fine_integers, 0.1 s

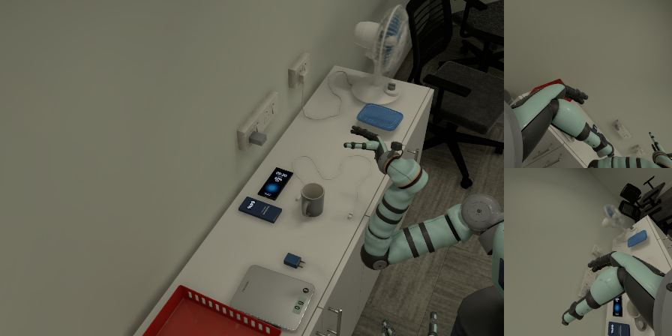R 386 -483 445, 78 -62 10, -59 -78 -23, 81, tips 13 -10 103, 18 89 104, 3 90 105. L 491 55 413, -21 -98 6, -96 21 19, 81, tips 13 10 103, 18 -89 104, 3 -89 105. Camera 909 559 1453, -16 -70 -69, -96 28 -6
38567,-48334,44543,17273,-8374,20656,8060,1259,-1033,10330,1784,8896,10429,338,8961,10529,49054,5537,41330,11112,-11267,9283,8060,1268,1025,10334,1784,-8896,10429,341,-8945,10527

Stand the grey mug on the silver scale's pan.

37883,-50369,44301,16599,-8276,19385,8060,1258,-1031,10331,1784,8896,10429,337,8961,10529,48999,5516,41376,11110,-11274,9288,8060,1268,1025,10334,1784,-8896,10429,342,-8945,10527
